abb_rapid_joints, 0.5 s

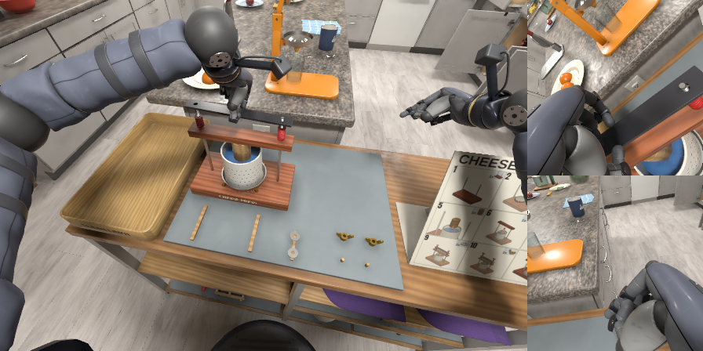R joints 30 49 -5 110 52 -74 68, 598 -321 269, 36 59 -72, 85 -52 0, 0, tips 21 44 80, 17 47 124, 6 43 75, -10 40 66, -22 39 60. L joints 91 30 -77 102 60 -90 56, 574 76 276, 0 12 -99, -98 19 2, 15, tips 16 -26 107, 17 -66 108, 6 -45 63, -10 -43 56, -22 -41 51. Torso joints 692. Base. Head 2 51. Camera 127 3 598, 63 2 -77, 4 -100 0
T_ROB_R: MoveAbsJ [30.2,49.4,-4.7,110.3,51.6,-73.8,68.0], vmax, fine, tool0;
T_ROB_R: g_MoveTo 0.0;
T_ROB_R: Set_thumb [21.2,43.7,80.4];
T_ROB_R: Set_index [17.4,46.7,124.2];
T_ROB_R: Set_middle [5.7,43.1,74.9];
T_ROB_R: Set_ring [-10.2,40.0,66.1];
T_ROB_R: Set_little [-22.4,38.8,59.8];
T_ROB_L: MoveAbsJ [91.2,29.5,-77.0,102.0,60.1,-89.7,55.7], vmax, fine, tool0;
T_ROB_L: g_MoveTo 14.8;
T_ROB_L: Set_thumb [16.5,-25.9,107.5];
T_ROB_L: Set_index [17.2,-66.1,108.3];
T_ROB_L: Set_middle [6.1,-45.4,62.5];
T_ROB_L: Set_ring [-9.9,-43.3,55.6];
T_ROB_L: Set_little [-21.8,-41.3,50.7];
Set_torso [692.1];
Set_base [0.0,0.0,0.0];
Set_head [2.2,50.6];

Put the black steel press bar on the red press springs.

T_ROB_R: MoveAbsJ [30.1,49.4,-4.6,110.4,51.6,-73.8,68.0], vmax, fine, tool0;
T_ROB_R: Set_thumb [21.2,43.8,80.0];
T_ROB_R: Set_index [17.0,48.1,124.7];
T_ROB_R: Set_middle [5.7,43.1,74.8];
T_ROB_R: Set_ring [-10.2,40.0,66.0];
T_ROB_R: Set_little [-22.3,38.8,59.7];
T_ROB_L: MoveAbsJ [90.0,30.4,-76.5,102.3,60.1,-88.4,56.2], vmax, fine, tool0;
T_ROB_L: g_MoveTo 0.0;
T_ROB_L: Set_thumb [16.5,-37.9,102.2];
T_ROB_L: Set_index [19.4,-54.5,102.9];
T_ROB_L: Set_middle [6.2,-45.4,62.4];
T_ROB_L: Set_ring [-10.3,-42.7,55.7];
T_ROB_L: Set_little [-21.4,-41.3,50.6];
Set_head [2.3,50.6];
